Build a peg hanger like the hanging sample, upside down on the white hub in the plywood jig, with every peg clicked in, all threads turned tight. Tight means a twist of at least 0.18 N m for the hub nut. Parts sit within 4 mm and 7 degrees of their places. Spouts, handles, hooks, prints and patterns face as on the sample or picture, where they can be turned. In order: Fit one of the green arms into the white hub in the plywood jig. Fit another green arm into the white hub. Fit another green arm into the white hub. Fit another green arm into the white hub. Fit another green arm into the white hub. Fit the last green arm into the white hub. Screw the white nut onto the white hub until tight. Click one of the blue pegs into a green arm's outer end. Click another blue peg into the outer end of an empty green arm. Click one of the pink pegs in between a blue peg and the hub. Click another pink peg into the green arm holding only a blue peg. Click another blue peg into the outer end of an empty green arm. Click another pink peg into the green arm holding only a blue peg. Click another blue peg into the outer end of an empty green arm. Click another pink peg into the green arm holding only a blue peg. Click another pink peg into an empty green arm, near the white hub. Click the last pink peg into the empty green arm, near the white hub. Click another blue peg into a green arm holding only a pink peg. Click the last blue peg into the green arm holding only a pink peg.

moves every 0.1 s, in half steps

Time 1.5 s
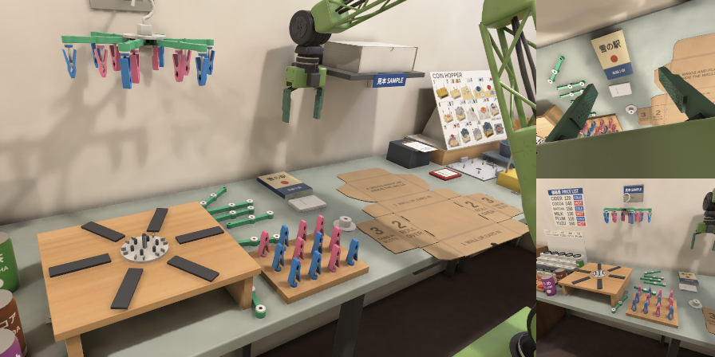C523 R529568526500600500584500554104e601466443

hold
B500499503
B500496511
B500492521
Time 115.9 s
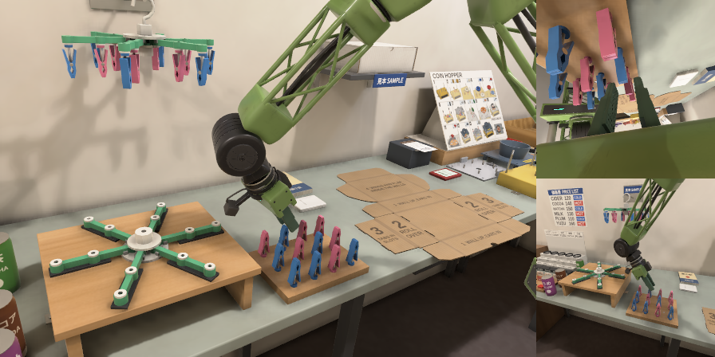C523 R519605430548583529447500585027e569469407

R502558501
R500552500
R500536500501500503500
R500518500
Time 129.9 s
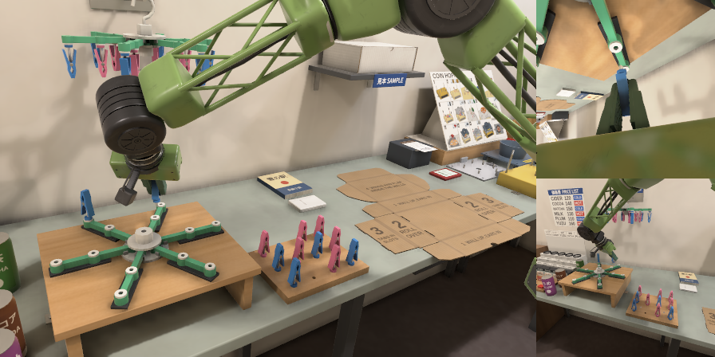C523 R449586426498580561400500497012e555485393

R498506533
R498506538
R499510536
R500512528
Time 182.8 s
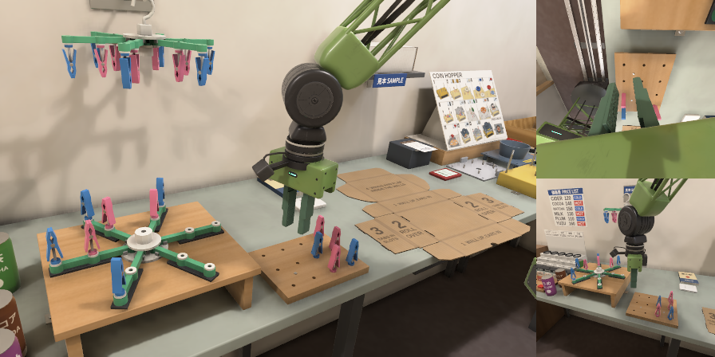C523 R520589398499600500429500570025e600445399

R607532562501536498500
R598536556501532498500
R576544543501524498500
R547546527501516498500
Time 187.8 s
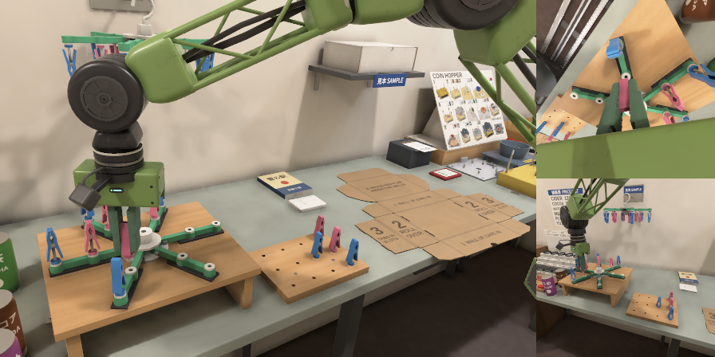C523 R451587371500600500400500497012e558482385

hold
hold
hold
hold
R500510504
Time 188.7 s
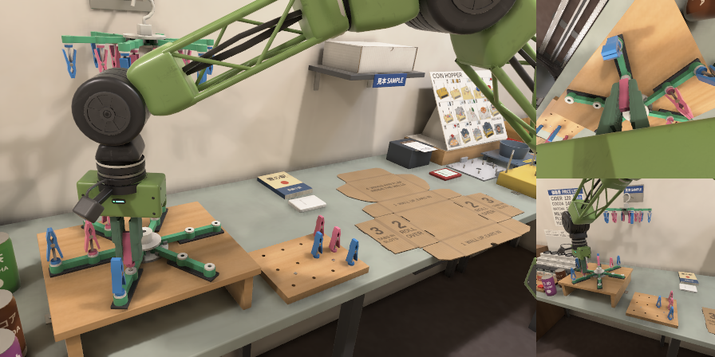C523 R451592372500600500400500497012e557484385

R500524500
R500526500
R500528500
R500528500
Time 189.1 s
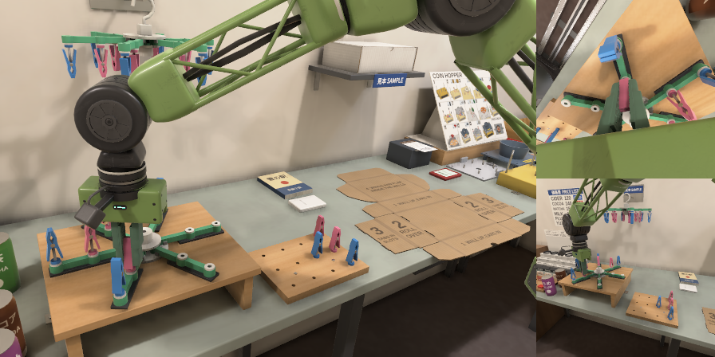C523 R451594372500600500400500497012e556484385

hold
R500510500
R500500500
R500498500
hold
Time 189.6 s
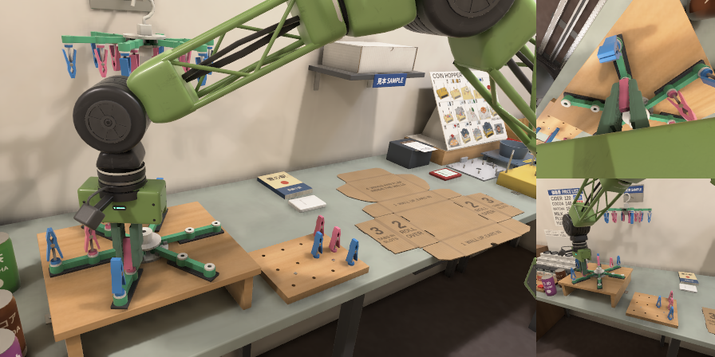C523 R451594372500600500400500497012e556484385

hold
R500498500500500500510
hold
hold
hold
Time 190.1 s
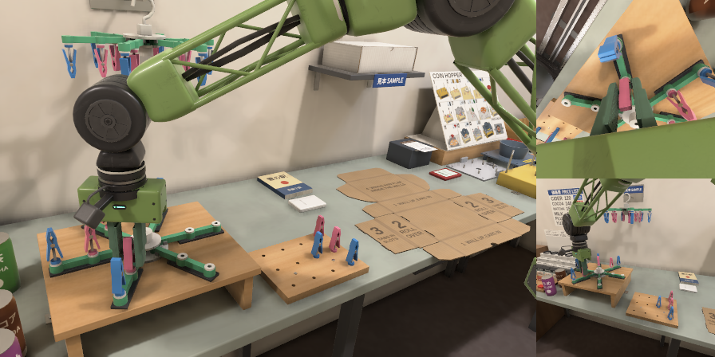C523 R451593372500600500400500497022e556484385

hold
hold
R500486500
R500468500
R500448500
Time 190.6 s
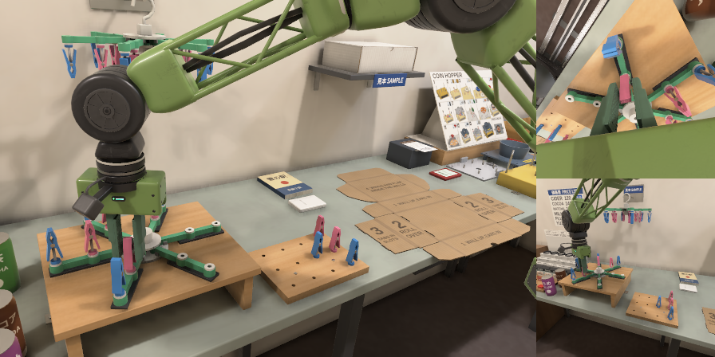C523 R451589372500600500400500497022e557483385

R502436501
R511436511500506500500
R525448523500512500500
R553474545500520500500
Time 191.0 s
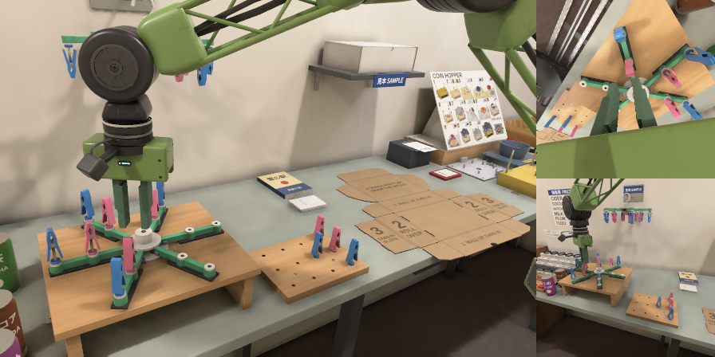C523 R455577376500600500400500503022e562477387

R578492563500528500500
R598506580500534500500
R605518582501536498503
R608522586501536498500
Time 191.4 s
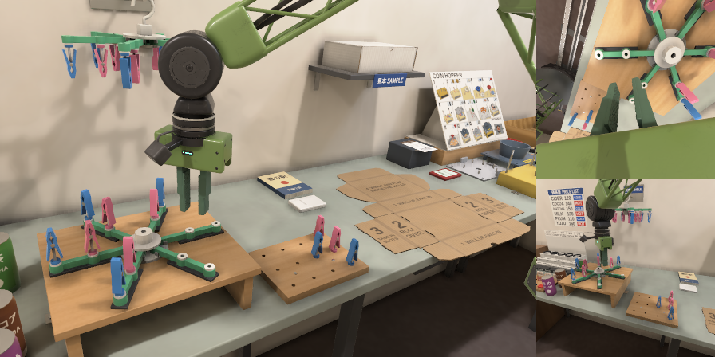C523 R476579392500600500404500528025e576463395

R606524585501536498500
R608524586500538500500
R607524583500538500500
R606524585501538498500
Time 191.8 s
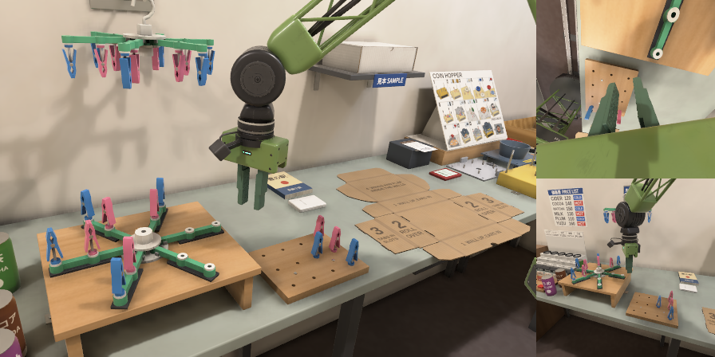C523 R499584410499600500416499554025e589452405

R606526585501536498500
R608526586501536498500
R607526583501538498500
R601532581501536498500
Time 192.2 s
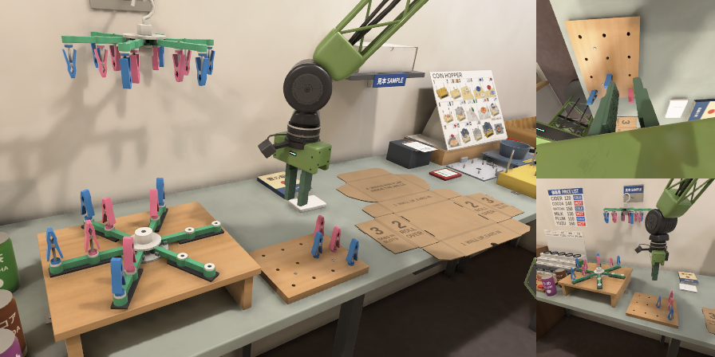C523 R522591429500600500434500575025e601445414

R595536576501534498500
R573542559501526498500
R547546538500516500500
R523542518500508500500
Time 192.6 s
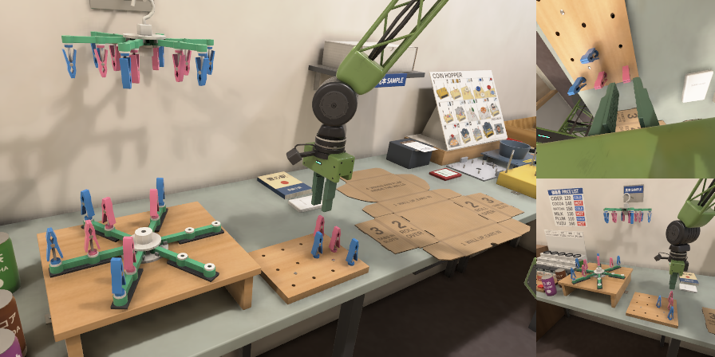C523 R536600440500600500447500585025e604444422

R508532507
R500518500
hold
hold
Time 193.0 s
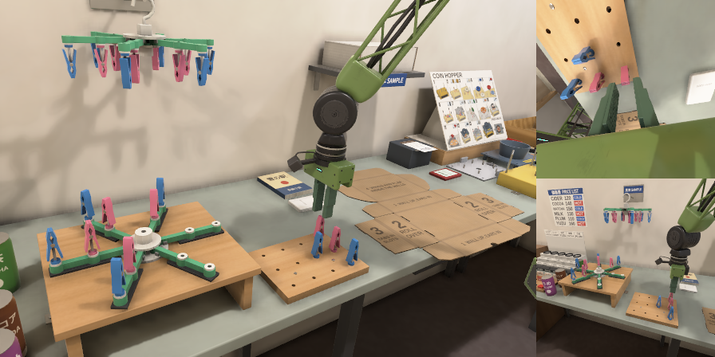C523 R536603440500600500448500585025e602445423

hold
R498512499
R498526499
R498546499
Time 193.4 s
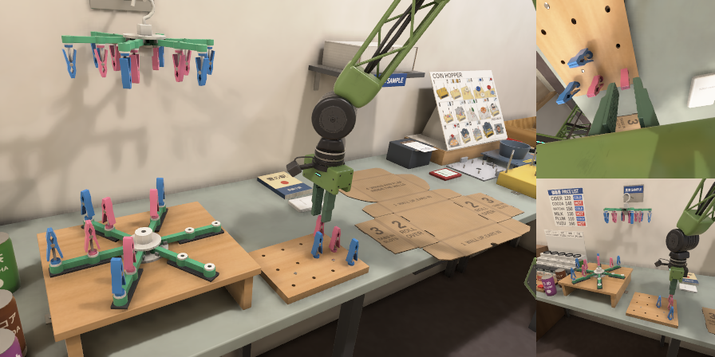C523 R536607440500600500448500585025e599447424

R502558501
R500552500
R500536500
R501516498
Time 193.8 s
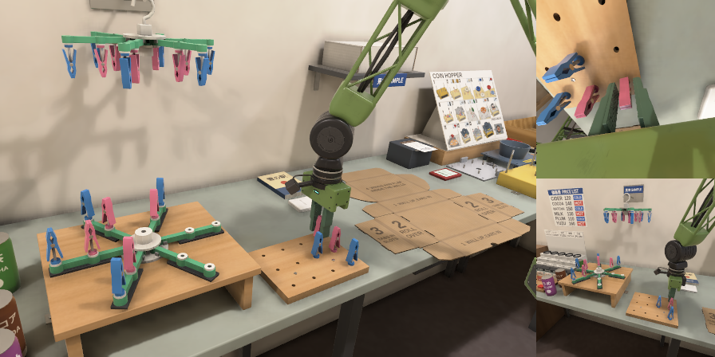C523 R536616440500600500448500585025e592452426

hold
hold
R500500500500500500475
hold
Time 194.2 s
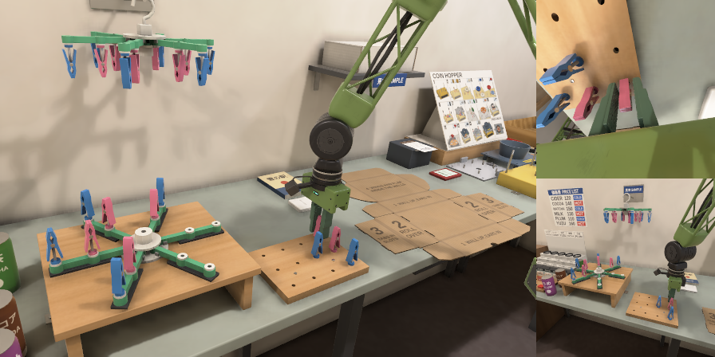C523 R536617440500600500448500585020e591453426

hold
hold
hold
hold
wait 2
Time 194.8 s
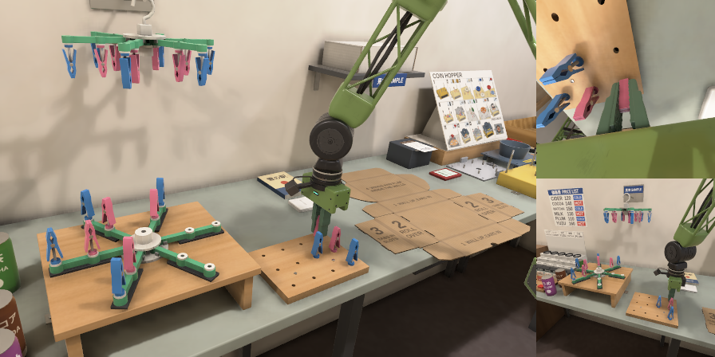C523 R536617440500600500448500585012e591453426

R500486500
R498470499
R488452491500506500500
R470446477500512500500
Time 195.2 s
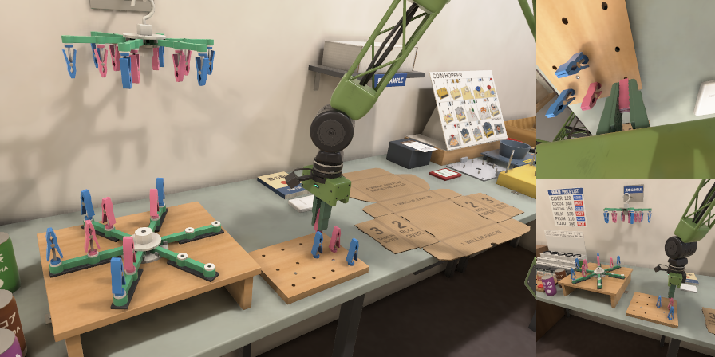C523 R535611439500600500449500586012e595450424

R445444454500524500500
R423448435500534500500
R406454422500540500500
R401456420500542500500
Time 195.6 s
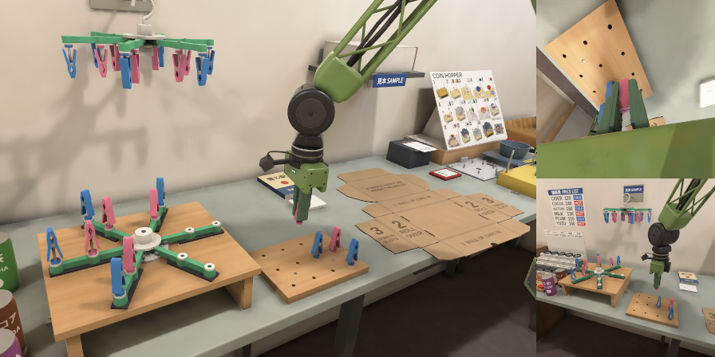C523 R520599426500600500470500595012e595449415

R399458417500544500500
R399458417499544502500
R399460417499544502500
R399462417499544502500
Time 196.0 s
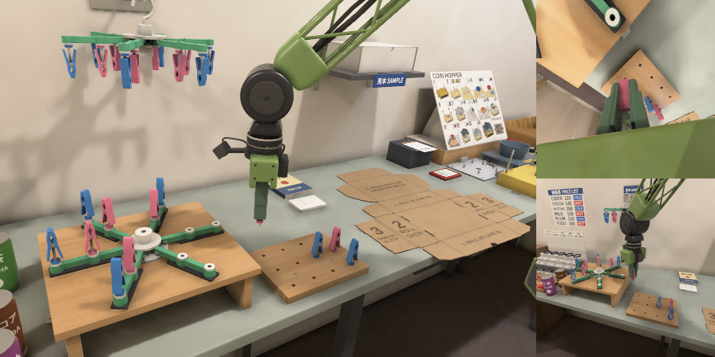C523 R498590409500600500502500600012e587453405

R398462416499544502500
R399464419499544502500
R407470425500540500500
R421482434500534500500
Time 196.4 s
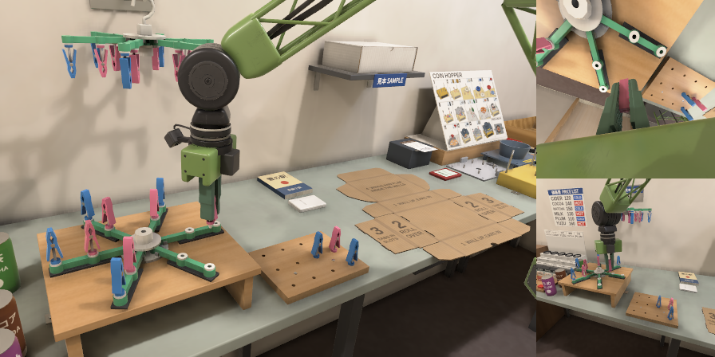C523 R477582392501600501534499594012e577462396

R441504453499526502500
R464522473499516502500
R484528487
R495526496499502502500
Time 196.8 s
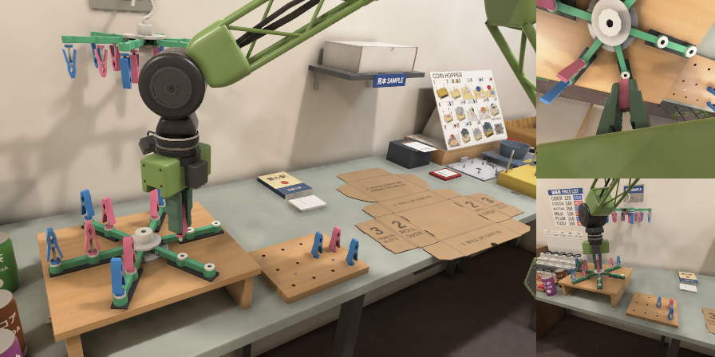C523 R468585384500600501546499589012e570468392

R500516500
hold
R502500501
hold
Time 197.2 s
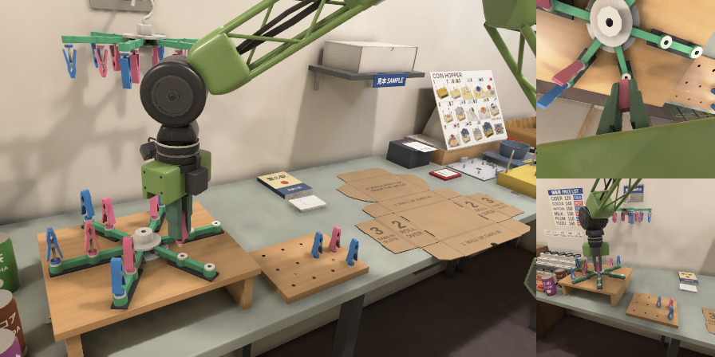C523 R468587384499600500546500589012e570469392

hold
hold
R503510499
R505518498
R503522497
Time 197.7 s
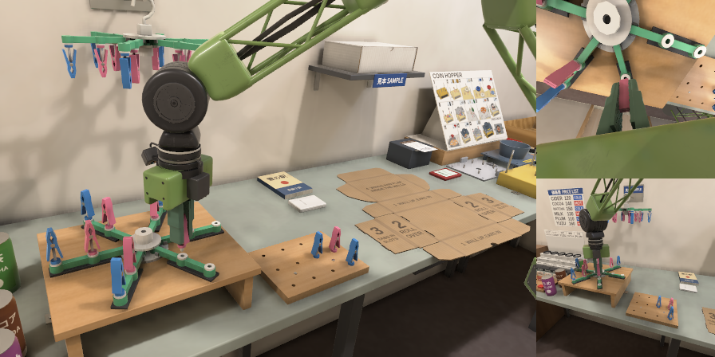C523 R469590384500600500546500589012e569469391

R501520498
R500522500
R502522501
R502524501
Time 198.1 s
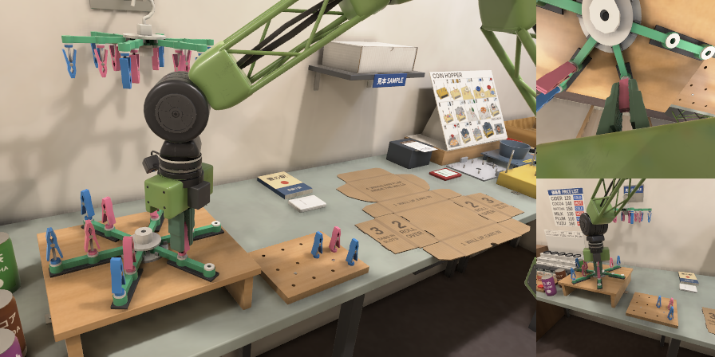C523 R469593384499600500546500589012e568470391

R500526500
R500526500
hold
R500508500
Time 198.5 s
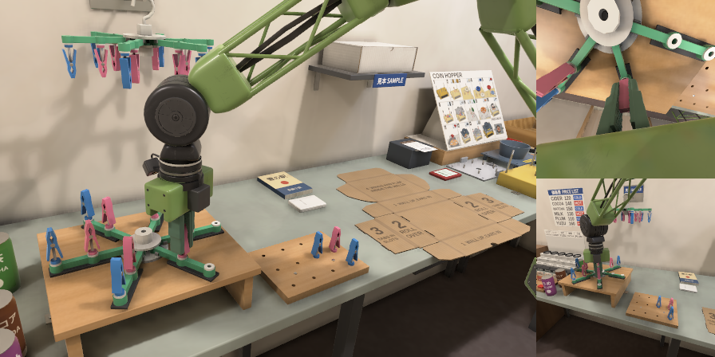C523 R469594384499600500546500589012e567471391

R500500500
R500498500
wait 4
R499496502
hold
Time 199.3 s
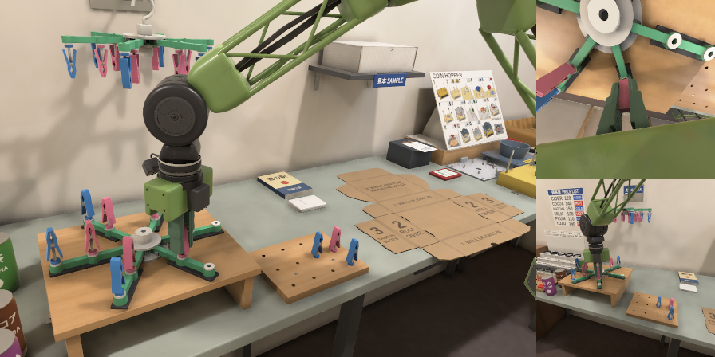C523 R469594384500600500546500589012e568471391

hold
hold
R500498500500500500510
hold
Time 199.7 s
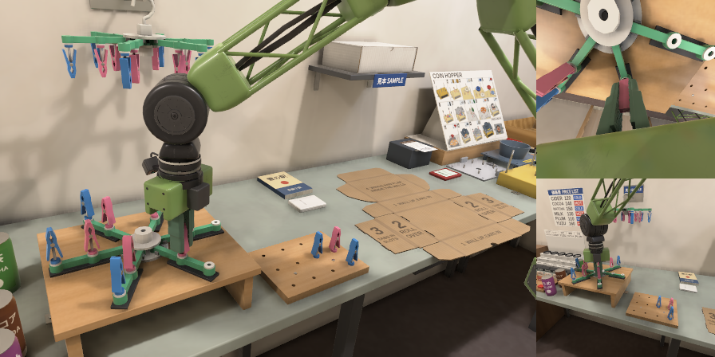C523 R469593384500600500546500589015e568471391

R500500500
hold
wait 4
R500502500
hold
